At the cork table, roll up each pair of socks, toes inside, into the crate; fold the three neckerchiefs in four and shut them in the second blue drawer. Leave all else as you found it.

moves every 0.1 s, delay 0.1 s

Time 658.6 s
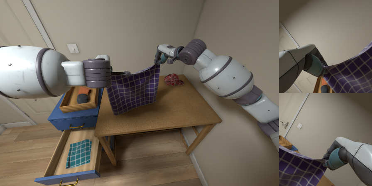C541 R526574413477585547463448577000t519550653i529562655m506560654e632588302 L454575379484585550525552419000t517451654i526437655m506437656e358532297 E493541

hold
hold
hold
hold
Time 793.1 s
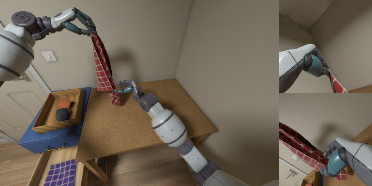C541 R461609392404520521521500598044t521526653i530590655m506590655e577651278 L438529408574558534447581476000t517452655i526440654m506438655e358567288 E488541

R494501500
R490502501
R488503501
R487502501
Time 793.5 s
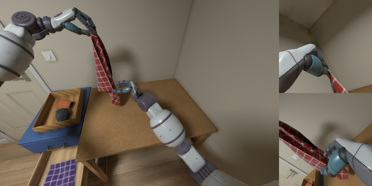C541 R458610392404520521521500598044t521526653i530590655m506590655e575651278 L438529408574558534447581476000t517452655i526440654m506438655e358567288 E488541

R487502501
R487502501
R487502500
R487503500499501500500
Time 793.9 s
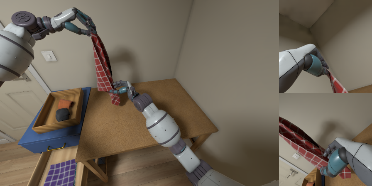C541 R453611392404520521521500598044t521526653i530590655m506590655e570652278 L438529408574558534447581476000t517452655i526440654m506438655e358567288 E488541

R487503501
R487503501
R487502501e492499503
R487502500e495498505
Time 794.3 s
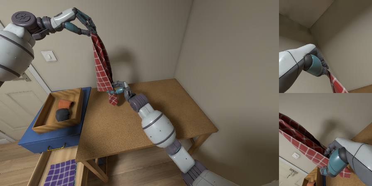C541 R448612393404520521522501598044t521526653i530590655m506590655e564653278 L438529408574558534447581476000t517452655i526440654m506438655e358567288 E488541

R488502501e497497506
R491503501e499498506
R493501501e502497507
hold
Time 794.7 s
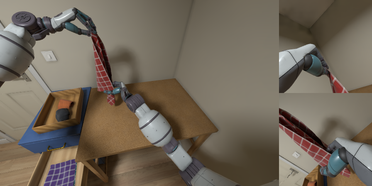C541 R443613393404520521522501598044t521526653i530590655m506590655e562652280 L438529408574558534447581476000t517452655i526440654m506438655e358567288 E488541

R499499500
hold
hold
hold
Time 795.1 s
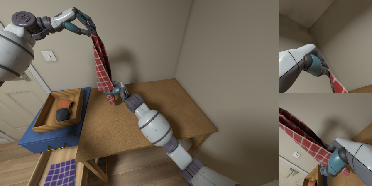C541 R443613393404520521522501598044t521526653i530590655m506590655e563651281 L438529408574558534447581476000t517452655i526440654m506438655e358567288 E488541

hold
hold
hold
hold
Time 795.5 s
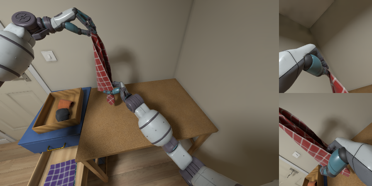C541 R443613393404520521522501598044t521526653i530590655m506590655e563652281 L438529408574558534447581476000t517452655i526440654m506438655e358567288 E488541

hold
R503499500t500502500i500497500m500498500
R507497500t500504499i500497499m500498499
R508496500t501512498i500492499m500496499
R507497500t500502500i500497500m500497500
R506498500t500502500i500497500m500496500
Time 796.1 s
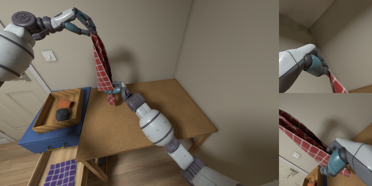C541 R445612393404520521522501598037t522530653i530586654m506588654e564651281 L438529408574558534447581476000t517452655i526440654m506438655e358567288 E488541

R504499501t499500501i500497500m500495500
R503500501i500496500m500495500
R502500502t500504500i500495500m500495500
Rt500504500i500496500m500496500
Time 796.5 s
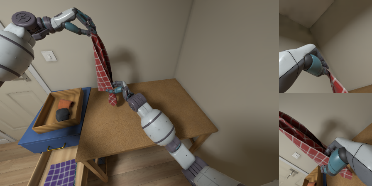C541 R447611393404520521522501598029t521533653i530582654m506583654e566651282 L438529408574558534447581476000t517452655i526440654m506438655e358567288 E488541

R501499503t500505500i500495500m500494500
R500500503t500507500i500496500
R500500504t500503500i500496500m500495500
R500501503t500504500i500496500m500495500
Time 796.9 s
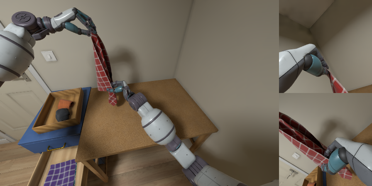C541 R447611394404520521522501598018t522538653i530576654m506576654e566651282 L438529408574558534447581476000t517452655i526440654m506438655e358567288 E488541

R500500504t500503500i500496500m500495500
Rt500504500i500496500m500495500
Rt500504500i500495500m500495500
Rt499504500i500495500m500495500
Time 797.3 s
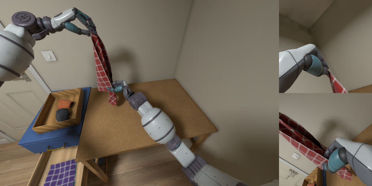C541 R447611396404520521522501598008t522543653i530572655m506571654e566650283 L438529408574558534447581476000t517452655i526440654m506438655e358567288 E488541

Rt499504500i500495500m500495500
Rt500504500i500495500m500495500
Rt500504500i500495500m500495500
Rt500504500i500495500m500496500
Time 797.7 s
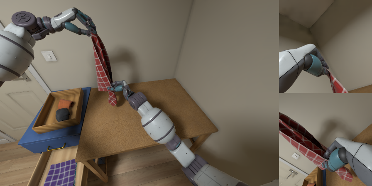C541 R447611396404520521522501598000t521547653i530566655m506565655e566650283 L438529408574558534447581476000t517452655i526440654m506438655e358567288 E488541

Rt500506500i500495499
Rt500504499
Rt501514495i499489496m500494497
Rt503524491i498483493m501491495
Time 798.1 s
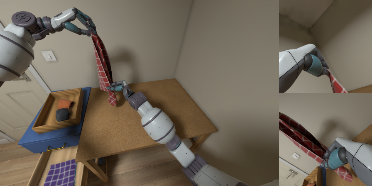C541 R447611396404520521522501598000t521547654i530565656m506563656e566650283 L438529408574558534447581476000t517452655i526440654m506438655e358567288 E488541

Rt504530488i498479491m501489494
hold
hold
hold
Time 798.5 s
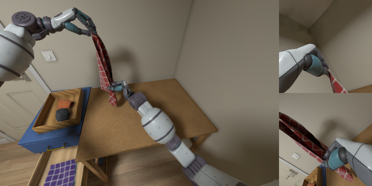C541 R447611396404520521522501598000t519549653i531562655m505561655e566650283 L438529408574558534447581476000t517453655i526440654m506438655e358567288 E488541

hold
hold
hold
hold
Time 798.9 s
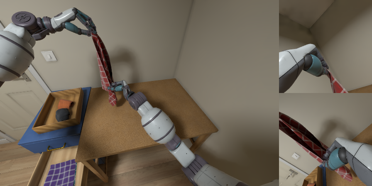C541 R447611396404520521522501598000t519549653i531562655m505561655e566650283 L438529408574558534447581476000t517453655i526440654m506438655e358567288 E488541

hold
hold
hold
hold
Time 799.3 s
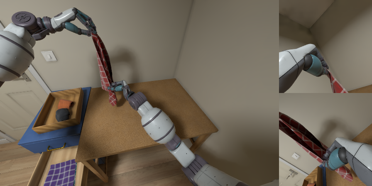C541 R447611396404520521522501598000t519549653i531562655m505561655e566650283 L438529408574558534447581476000t517453655i526440654m506438655e358567288 E488541

hold
hold
hold
hold
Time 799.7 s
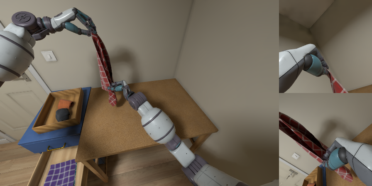C541 R447611396404520521522501598000t519549653i531562655m505561655e566650283 L438529408574558534447581476000t517453655i526440654m506438655e358567288 E488541

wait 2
B494503500
B482507501
B467513501
R499496494501500500500 B455518502
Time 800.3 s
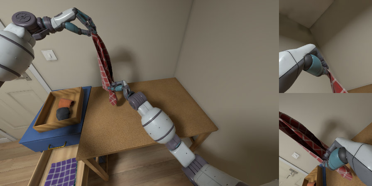C542 R447612395404520521522501598000t519549653i531562655m505561655e566650283 L438530408574558533447581476000t517453655i526440654m506438655e358567288 E488541

B448521502
R499497495 B449521503
B457518502
B471512501
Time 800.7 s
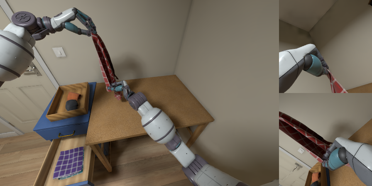C541 R447611396404520521522500598000t519549653i531562655m505561655e567650287 L438528408574558534447582477000t517453655i526440654m506438655e359567293 E488541

B487505500
hold
hold
hold
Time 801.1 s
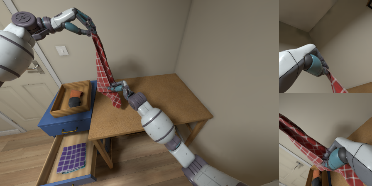C541 R447611396404520521522500598000t519549653i531562655m505561655e566650283 L438529408574558534447581476000t517453655i526440654m506438655e358567288 E488541

hold
hold
hold
hold
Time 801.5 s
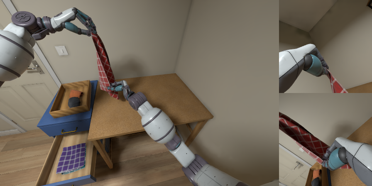C541 R447611396404520521522500598000t519549653i531562655m505561655e566650284 L438529408574558534447581477000t517453655i526440654m506438655e358567289 E488541

hold
hold
hold
hold
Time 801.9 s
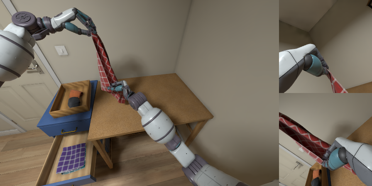C541 R447611395404520521522500598000t519549653i531562655m505561655e566650283 L438529408574558534447581476000t517453655i526440654m506438655e358567288 E488541

hold
hold
hold
hold
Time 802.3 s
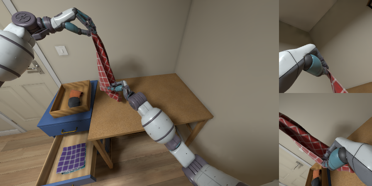C541 R447611396404520521522500598000t519549653i531562655m505561655e566650283 L438529408574558534447581476000t517453655i526440654m506438655e358567288 E488541

hold
hold
L500500500
R501500500 L500500500
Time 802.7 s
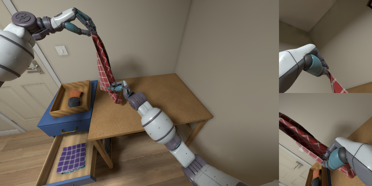C541 R447611396404520521522500598000t519549653i531562655m505561655e566650283 L438529408574558534447581476000t517453655i526440654m506438655e358567288 E488541

R505500501501500497500 L500500498499497501500
R510499503503499495500 L500500495498495503500
R515498504504498493500 L499499492497492504500
R519498504504498492500 L499499491497491505500
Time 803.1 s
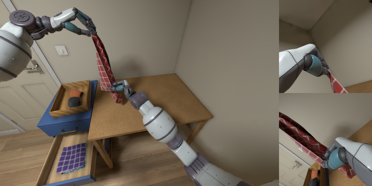C541 R450611396405524521521497598000t519549653i531562655m505561655e569649284 L438529407571561536446580472000t517452655i526440654m506438655e356566286 E488541

R520498504504498491500 L499501490496491505500
R519498505505498491500 L499501490496491506500
R519497506505498491500 L498502491496490506500
R519496506505498491500e529483514 L498502491497490505500
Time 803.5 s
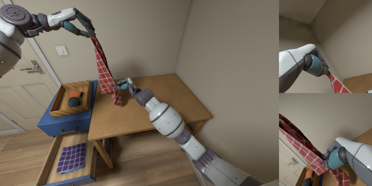C541 R457611398408534521518488598000t519550653i531562655m505561655e579644289 L437530403561568541445573461000t517452654i526439654m506438655e349560279 E488541

R520496505505498491500e529481513 L498503490497490505500e485476480
R520497505504498491500e528482512 L498503489496491505500e486474481
R520496506504498492500e526481511 L498501489497490505500
R520497506504498492500e525481510 L498505489497490504500
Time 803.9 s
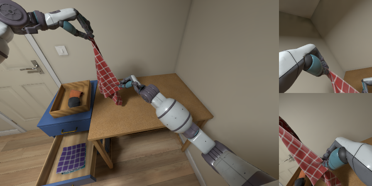C541 R466610400413544521513480597000t519550653i531562655m505561655e590637294 L436531400550574545446567450000t517452654i526439654m506438654e343550271 E488541

R520494507505498491500e525480511 L498505489497489503500
R520493507505498491500e524479511 L497506489497489502500
R520492507504498491500e524478511 L497508489497489502500
R520490508504498491500e523477510 L497508489497489502500
